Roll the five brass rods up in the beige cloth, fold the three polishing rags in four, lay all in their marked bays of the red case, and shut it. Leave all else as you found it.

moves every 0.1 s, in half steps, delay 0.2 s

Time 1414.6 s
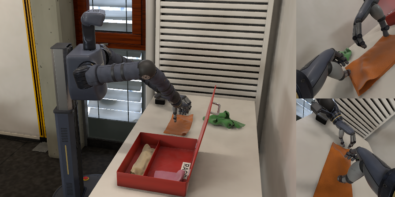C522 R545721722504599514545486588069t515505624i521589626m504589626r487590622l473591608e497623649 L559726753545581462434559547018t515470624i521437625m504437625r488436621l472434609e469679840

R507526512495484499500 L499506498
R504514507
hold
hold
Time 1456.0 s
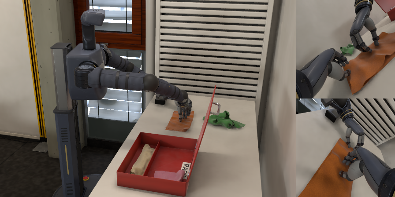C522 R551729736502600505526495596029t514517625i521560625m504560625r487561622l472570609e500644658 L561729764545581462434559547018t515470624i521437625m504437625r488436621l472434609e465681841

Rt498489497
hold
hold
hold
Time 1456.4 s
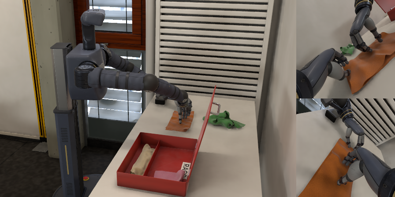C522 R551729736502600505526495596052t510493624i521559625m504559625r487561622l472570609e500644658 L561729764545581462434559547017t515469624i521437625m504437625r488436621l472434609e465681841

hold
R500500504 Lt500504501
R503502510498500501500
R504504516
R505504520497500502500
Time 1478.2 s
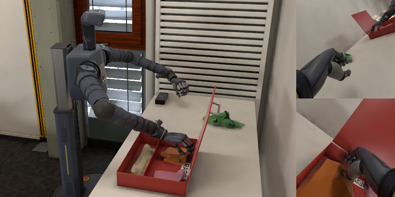C522 R547723626549586487583449478031t515524624i521570625m504570625r487571622l472573610e451652594 L554709783523581445453558567026t515473624i521433625m504433625r488432622l472430610e463663851

R480464509 L508494482503490501500
R481458511e481480490 L511492480501490502500
R480452518503496501500e482476492 L511492475501488502500
R480446525504494502500 L512494472503486501500
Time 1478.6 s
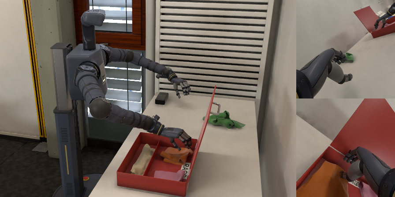C522 R543716628550586487583449478040t515519624i521574625m504574625r487575622l472577609e447650592 L556708780525582448449557564049t515485624i521421625m504421625r488420621l472418610e464662851

R481438536505494504500 L513492470503486501500
R485436546503492505500 L513492467503486501500
R490444552502492503500 L513494467503486501500
R497456555504492502500 L515494466501486502500
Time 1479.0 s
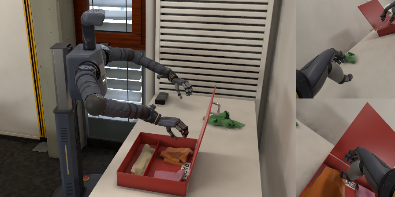C522 R539704635548587491585451480040t515519624i521574625m504574625r487575622l472577609e442645590 L559707773529583452442555560050t515486624i521421625m504421625r488420621l472418610e466660850

R504470555505490504500 L514496469501486502500
R509480557504488502500 L514496471502488503500
R512484562505486501500e540490514 L514496471504488502500
R515486567505486501500e548488519 L515496473503488501500
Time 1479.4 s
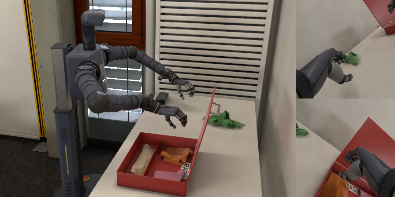C522 R539695647546589497587454485040t515519624i521574625m504574625r487575622l472577609e445642590 L562706767533584456435553554050t515486624i521421625m504421625r488420621l472418610e472655848

R518488572504486502500e554492522 L513496474501488502500
R520490579504486502500e558496529 L514496476502488503500
R521490585505488501500e563498533 L514496476502488503500
R521494585504488500500e564498539 L514498476503490501500
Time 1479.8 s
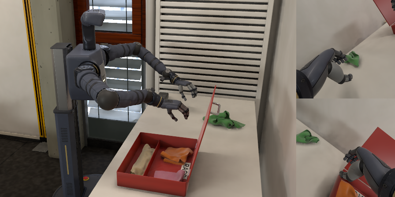C522 R542692663545589505589455493040t515519624i521574625m504574625r487575622l472577609e455640595 L565705761535585461429552548050t515486624i521421625m504421625r488420621l472418610e479647844

R518496572503490501500e553498536 L511500482503492501500e515488487
R513496555503492501500e539498528 L507498489501492502500e517476481
R507498528 L503498494
hold
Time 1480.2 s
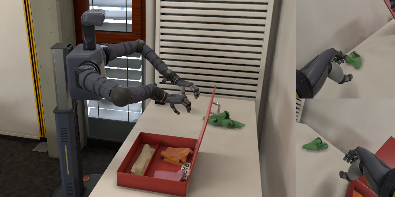C522 R547691680543589511590456499040t515519624i521574625m504574625r487575622l472577609e468640603 L568705757536586465425550543050t515486624i521421625m504421625r488420621l472418610e485641839

hold
R498500501
L502502499502502499500t500497500i500503500m500503500r500503500l500502499
L512504493503506501500t501490499i500504500m500502500l500503499
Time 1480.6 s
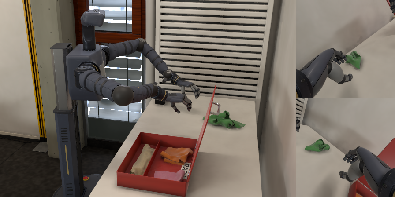C522 R547691682544589512590456500040t515519624i521574625m504574625r487575622l472577609e471640605 L568704756537586465424550542050t515486624i521421625m504421625r488420621l472418610e486638837

L523506484504512502500t500497500i500503500m500502500l500501500
L536510475508520502500t501490499i500505500m500502500l500501500
L548516470511524503500t500503500i500499500m500501500
L549518469509526504500i500499500
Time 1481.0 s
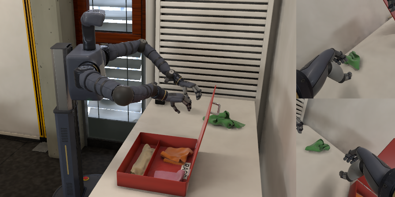C522 R547691682544589512590456500040t515519624i521574625m504574625r487575622l472577609e471640605 L572706754534587465427548549041t515480624i521424625m504423625r488423622l472420609e488639835

L544518472509528504500
L537520476511528503500
L533520477511526503500
L528522480509522504500
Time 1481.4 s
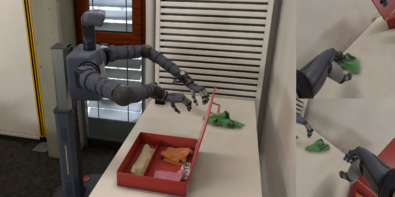C522 R547691682544589512590456500040t515519624i521574625m504574625r487575622l472577609e471640605 L582710747524591466438541567043t515482624i521424625m504424625r488423622l472421609e496646824

L522524483508518502500
L517528486507514500500
L514530485506510499500
L514530488504510500500
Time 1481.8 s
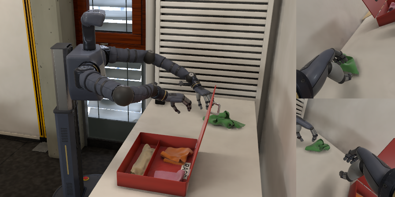C522 R547691682544589512590456500040t515519624i521574625m504574625r487575622l472577609e471640605 L587715743516594469449534579043t515482624i521424625m504424625r488423622l472421609e502652811

L510530490504508500500
L507528492504506500500
L506524494503506498500
L503522498
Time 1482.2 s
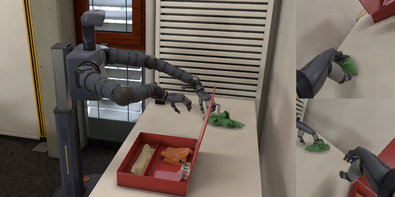C522 R547691682544589512590456500040t515519624i521574625m504574625r487575622l472577609e471640605 L590722740514595472455532583043t515482624i521424625m504424625r488423622l472421609e504658800

L501520497
R500500500 L501518497
L502514499
L502510499
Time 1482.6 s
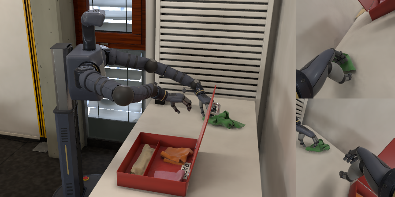C522 R547691682544589512590456500040t515519624i521574625m504574625r487575622l472577609e471640605 L590727739514595472457531585043t515482624i521424625m504424625r488423622l472421609e504663794

L502506499
L500504500
hold
hold
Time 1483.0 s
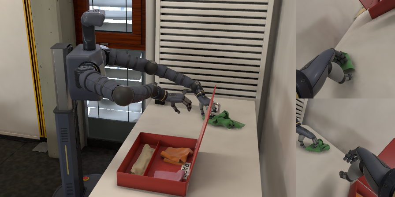C522 R547691682544589512590456500040t515519624i521574625m504574625r487575622l472577609e471640605 L591729739514595472457531585043t515482624i521424625m504424625r488423622l472421609e504665790

hold
hold
L497498499
L494498497
L493500495
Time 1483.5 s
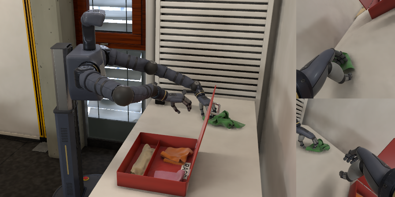C522 R547691682544589512590456500040t515519624i521574625m504574625r487575622l472577609e471640605 L591729739514595472457531585043t515482624i521424625m504424625r488423622l472421609e504665790

L493500495
L495500496
hold
hold
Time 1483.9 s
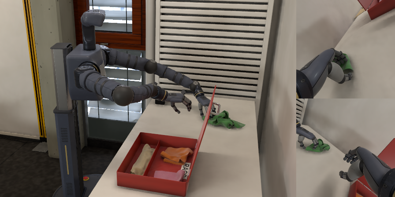C522 R547691682544589512590456500040t515519624i521574625m504574625r487575622l472577609e471640605 L589729738514595472457531585043t515482624i521424625m504424625r488423622l472421609e504664794

hold
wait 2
Lt500494500i500506500m500506500r500507500l500507500
Lt500489500i500511500m500511500r500512500l500513500
Li500511500m500511500r500512500l500513500
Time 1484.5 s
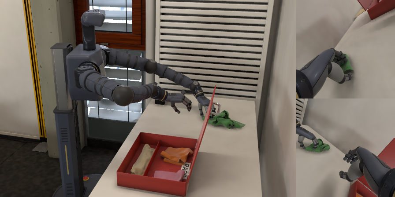C522 R547691682544589512590456500040t515519624i521574625m504574625r487575622l472577609e471640605 L589729738514595472457531585043t515482624i521424625m504424625r488423622l472421609e504664794

Lt500491500i500512500m500511500r500512500l500512500
Lt500491500i500510500r500505500l500505500
Li500505500r500505500l500505500
Lt500498500i500503500m500504500r500503500
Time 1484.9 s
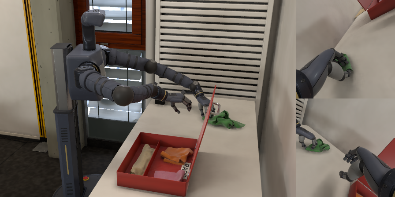C522 R547691682544589512590456500040t515519624i521574625m504574625r487575622l472577609e471640605 L589729738514595472457531585018t515470624i521438625m504438625r488438622l472437609e504664794

Lt500498500r500503500
Lt500491497i500506498m500502499r500506500l500505500
Lt502475490i499515494m500506497r500506500
Lt504467483i499520491m501509496l501505500
Lt504474487i499515493m501507497
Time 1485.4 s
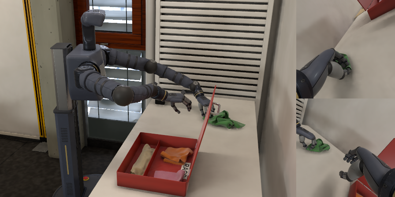C522 R547691682544589512590456500040t515519624i521574625m504574625r487575622l472577609e471640605 L589729738514595472457531585006t515464624i521443625m504443625r488442622l472441609e504664794

Lt503479489i499515494r500501500
Lt503482492i500514495m500503499r500502500l500501500
Lt502486494i499512496l500501500
Lt501492497i500509497m500502500r500502500l500502500
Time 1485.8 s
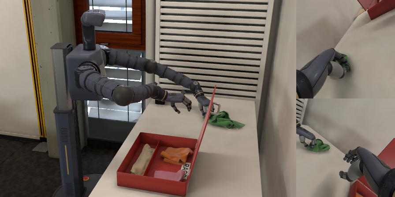C522 R547691682544589512590456500040t515519624i521574625m504574625r487575622l472577609e471640605 L589729738514595472457531585000t516456621i521445624m505446623r488447622l473446609e504664794

Lt501496499i499507498m500501500r500502500
Lt501494498i500508497m500502500
Lt502488495i499511496m500503499
Lt502487495
hold
hold
Lt502487495i499511496m500503499l500501500
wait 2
Lt502486495i500512496m501504499r500501500
hold
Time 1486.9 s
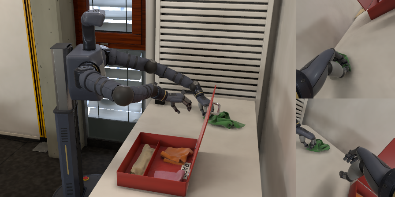C522 R547691682544589512590456500040t515519624i521574625m504574625r487575622l472577609e471640605 L589729738514595472457531585000t515457622i520445626m504446624r488450622l473449609e504664794

Ll500501500
Lt502485494i498513495m500505498r500501500
R498498501502500499500 L500496500r500501500l500502500
R496496500506502499500 L500486500500498500500l500501500
R494496501513504499500 L498470501497496499500
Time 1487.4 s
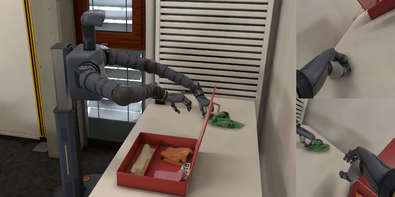C522 R547691682544589512590456500040t515519624i521574625m504574625r487575622l472577609e471640605 L589729738514595472457531585000t515457623i521446626m504447625r488451622l473450609e504664794

R489492504521506497500 L497454502496494498500
R487490505526508497500 L495444503495492496500
R487492505528510496500 L494440501494490497500
R485494506527512494500 L494440501494490497500
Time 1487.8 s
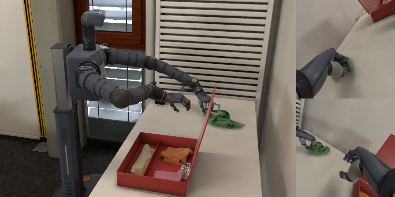C522 R545690683546586521589455491040t515519624i521574625m504574625r487575622l472577609e469642603 L589722738516594471454533583000t515457623i521446626m504447625r488452622l473450609e504659800

R485496506524514493500 L494442501494486497500
R484496509522514490500 L491444500492482498500
R485498511521516488500e508522509 L487442498491482496500
R486498512521518488500e512526514 L486442496491482496500
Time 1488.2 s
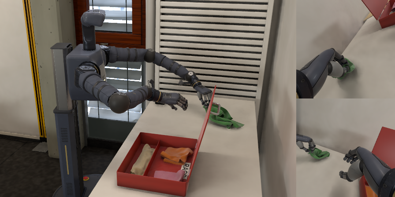C522 R543688685552579532585454474040t515519624i521574625m504574625r487575622l472577609e466647602 L588709738522592469447538576000t515457623i521446626m504447625r488452622l473450609e502650811

R486498512522518490500e512528514 L488442495491480496500
R485500511522516490500e511530515 L488444495493480495500
R485500511521516488500 L485442495493482495500
R485500511521516488500 L484442493492482498500r500501500
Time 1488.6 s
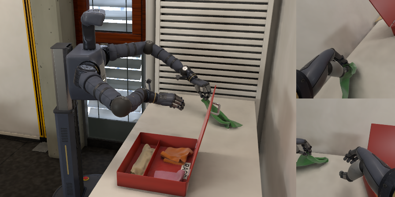C522 R540687688563568537576453456040t515519624i521574625m504574625r487575622l472577609e468653604 L585696738530589466438545564000t515457623i520446626m504447625r488452622l473450609e500638817

R486498512520516491500 L484444493494480497500
R489500513520516491500 L484444493494482497500
R490500510520516491500 L484444493494484497500
R490500510518514492500 L487444494496484498500
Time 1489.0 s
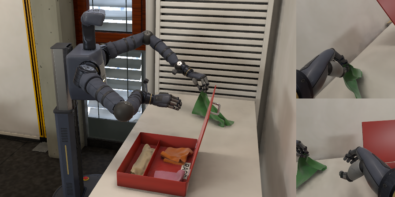C522 R537686690573556539566456440040t515519624i521574625m504574625r487575622l472577609e471661608 L582683736538586466431550552000t515457623i520446626m504447625r488453622l473450609e498621817

R490500510514510492500 L486444492497486499500e484444484
R490500510512508493500 L485442490497486499500e482454492
R491500512513508495500 L485442490497486499500e482456492
R491500512515508494500e503530521 L483444491498488501500e481458490
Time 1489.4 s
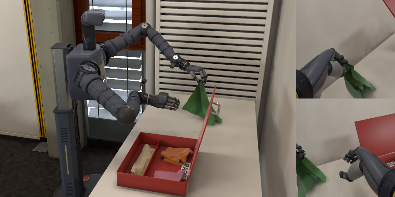C522 R535686693580547538557460428040t515519624i521574625m504574625r487575622l472577609e473668613 L579671735543584467426553541000t515457623i520446626m504447625r488453622l473450609e494608814

R490500510515508494500e498538520 L482444489498488501500e480464493
R492500509513508495500e496538521 L483442487499488498500e481468495
R492498509513508495500e497536523 L483444487499488498500e484472496
R493500511515510494500e496534525 L483444487497488499500e486478499
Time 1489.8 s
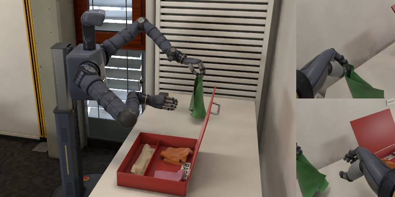C522 R533686695584539538551466421040t515519624i521574625m504574625r487575622l472577609e474674618 L576658733546584470422554533000t515457623i520446626m504447625r488453622l473450609e490599812

R493500511515508494500e496534525 L481444488498486501500e488482500
R493500511513508495500e493534525 L481444488498486501500e489488501
R493502511513508495500e493536525 L480446486497488499500e494494501
R494502510513508495500e492532526 L483448487497488499500e496494500
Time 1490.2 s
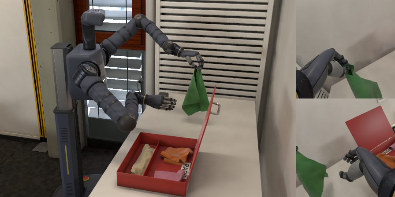C522 R532685697588531536544473415040t515519624i521574625m504574625r487575622l472577609e473682623 L572646730549583474420555524000t515457623i520446626m504447625r488453622l473450609e487594812

R495500507510506494500e490528519 L488458491498490501500e495490496
R496500505507504496500e492522514 L492472493500494500500e493488492
L495486496e496492493
hold
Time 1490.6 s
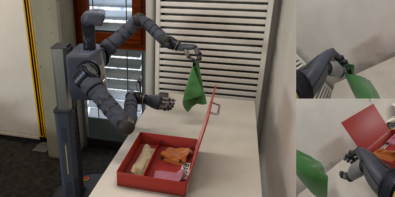C522 R531685699591525534539479410040t515519624i521574625m504574625r487575622l472577609e471689628 L569636728551583477418555516000t515457623i520446626m504447625r488453622l473450609e485592812

hold
hold
hold
hold
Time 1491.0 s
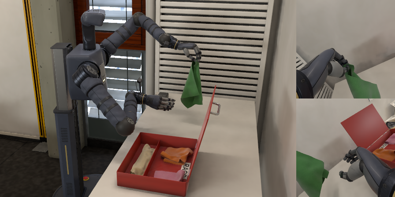C522 R531685699591524533538480410040t515519624i521574625m504574625r487575622l472577609e471690628 L569635728551583477418555516000t515457623i520446626m504447625r488453622l473450609e485591811

hold
hold
hold
hold
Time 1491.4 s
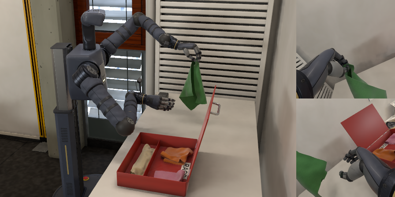C522 R531685699591524533538480410040t515519624i521574625m504574625r487575622l472577609e471690628 L568635728551583477418555516000t515457623i520446626m504447625r488453622l473450609e485591811

hold
hold
hold
hold
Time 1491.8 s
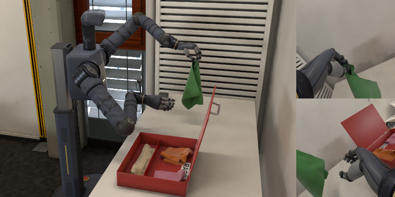C522 R531685699591524533538480410040t515519624i521574625m504574625r487575622l472577609e471690628 L569635728551583477418555516000t515457623i520446626m504447625r488453622l473450609e485591811

hold
hold
hold
hold
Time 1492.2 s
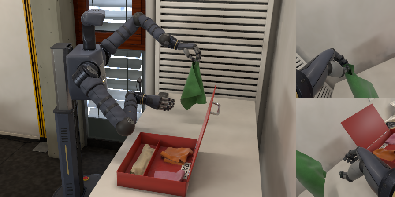C522 R531685699591524533538480410040t515519624i521574625m504574625r487575622l472577609e471690628 L569635728551583477418555516000t515457623i520446626m504447625r488453622l473450609e485591811

hold
hold
hold
hold
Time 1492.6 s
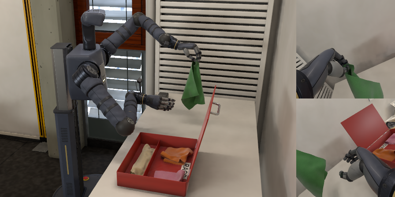C522 R531685699591524533538480410040t515519624i521574625m504574625r487575622l472577609e471690628 L569635728551583477418555516000t515457623i520446626m504447625r488453622l473450609e485591811

hold
hold
hold
hold
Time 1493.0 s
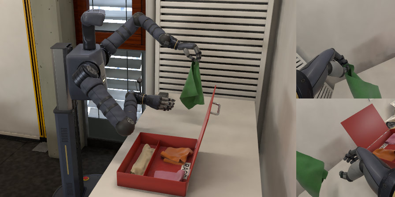C522 R531685699591524533538480410040t515519624i521574625m504574625r487575622l472577609e471690628 L569635728551583477418555516000t515457623i520446626m504447625r488453622l473450609e485591811

hold
hold
hold
hold
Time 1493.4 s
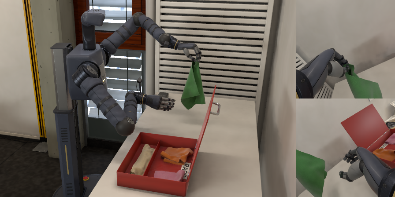C522 R531685699591524533538480410040t515519624i521574625m504574625r487575622l472577609e471690628 L569635728551583477418555516000t515457623i520446626m504447625r488453622l473450609e485591811

hold
hold
hold
hold
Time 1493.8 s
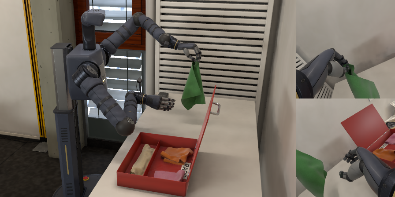C522 R531685699591524533538480410040t515519624i521574625m504574625r487575622l472577609e471690628 L569635728551583477418555516000t515457623i520446626m504447625r488453622l473450609e485591811

hold
hold
hold
hold
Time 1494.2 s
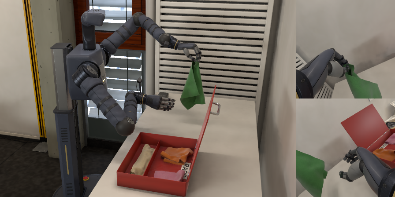C522 R531685699591524533538480410040t515519624i521574625m504574625r487575622l472577609e471690628 L569635728551583477418555516000t515457623i520446626m504447625r488453622l473450609e485591811

hold
hold
hold
hold
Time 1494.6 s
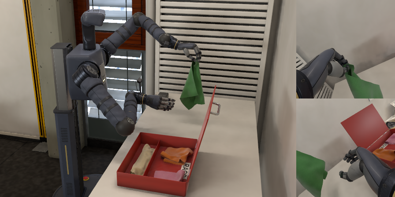C522 R531685699591524533538480410040t515519624i521574625m504574625r487575622l472577609e471690628 L569635728551583477418555516000t515457623i520446626m504447625r488453622l473450609e485591811

hold
hold
hold
hold
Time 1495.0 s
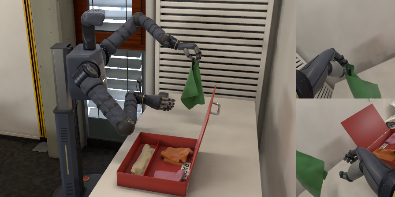C522 R531685699591524533538480410040t515519624i521574625m504574625r487575622l472577609e471690628 L569635728551583477418555516000t515457623i520446626m504447625r488453622l473450609e485591811

hold
hold
hold
hold
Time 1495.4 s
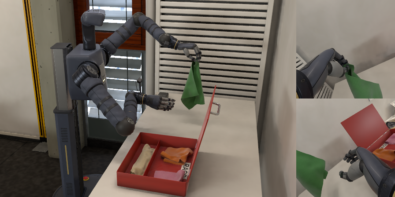C522 R531685699591524533538480410040t515519624i521574625m504574625r487575622l472577609e471690628 L569635728551583477418555516000t515457623i520446626m504447625r488453622l473450609e485591811

hold
hold
hold
hold
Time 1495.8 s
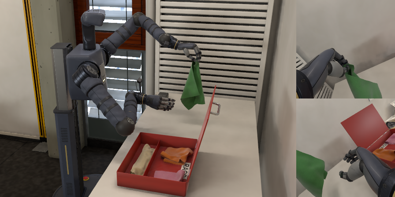C522 R531685699591524533538480410040t515519624i521574625m504574625r487575622l472577609e471690628 L569635728551583477418555516000t515457623i520446626m504447625r488453622l473450609e485591811

hold
hold
hold
hold
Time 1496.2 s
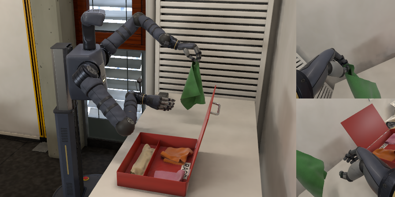C522 R531685699591524533538480410040t515519624i521574625m504574625r487575622l472577609e471690628 L569635728551583477418555516000t515457623i520446626m504447625r488453622l473450609e485591811

hold
hold
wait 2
Re494506501 L497500499500504500500
R497498499502498499500 L497500499500510500500
